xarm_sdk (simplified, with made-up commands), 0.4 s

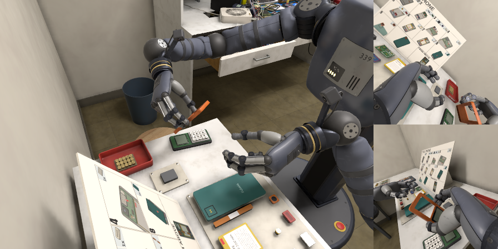R 561 -55 917, -47 65 -59, 73 67 16, 49, tips 15 15 124, 23 79 125, 6 79 125, -10 42 56, -22 42 51. L 513 92 936, 67 -70 -25, -70 -70 10, 39, tips 15 -20 124, 24 -74 125, 7 -74 125, -10 -41 66, -22 -39 59. Base. Camera 732 374 1328, -26 -67 -69, -93 35 1
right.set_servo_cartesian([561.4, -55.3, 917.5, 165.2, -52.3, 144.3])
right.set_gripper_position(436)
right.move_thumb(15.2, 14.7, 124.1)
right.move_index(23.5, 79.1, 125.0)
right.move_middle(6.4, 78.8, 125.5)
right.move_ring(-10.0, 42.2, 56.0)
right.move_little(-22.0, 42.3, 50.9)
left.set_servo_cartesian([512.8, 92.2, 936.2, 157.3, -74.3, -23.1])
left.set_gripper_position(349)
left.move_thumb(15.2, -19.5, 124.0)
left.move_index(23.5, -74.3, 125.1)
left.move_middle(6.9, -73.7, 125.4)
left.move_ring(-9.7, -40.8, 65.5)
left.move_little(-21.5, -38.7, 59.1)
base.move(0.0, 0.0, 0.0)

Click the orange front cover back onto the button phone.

right.set_servo_cartesian([555.5, -64.6, 898.9, 166.8, -37.5, 153.1])
right.set_gripper_position(307)
right.move_thumb(16.0, 29.5, 122.1)
right.move_index(22.8, 71.6, 124.2)
right.move_middle(6.2, 71.2, 123.3)
right.move_ring(-10.1, 42.8, 55.9)
right.move_little(-21.7, 42.3, 50.8)
left.set_servo_cartesian([512.6, 91.9, 936.4, 157.3, -74.3, -23.2])
left.set_gripper_position(352)
left.move_thumb(15.3, -20.1, 124.1)
left.move_index(23.5, -74.4, 125.1)
left.move_middle(6.8, -73.5, 125.1)
left.move_little(-21.1, -38.6, 58.8)
base.move(0.1, 0.0, 0.0)
